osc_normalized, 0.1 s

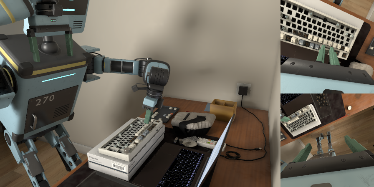R 400 -149 1216, 1 0 -100, 0 -100 0, 110. L 532 178 897, -24 -4 -97, -29 96 3, 15. Base. Camera 1073 -561 1319, -59 75 -31, 79 61 -2

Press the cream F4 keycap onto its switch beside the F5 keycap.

[0.000, 0.000, 0.000, 0.000, 0.000, 0.000, -1.00, 0.006, -0.010, -0.018, -0.014, 0.007, -0.014, 0.75, 0.000, 0.000, 0.000]
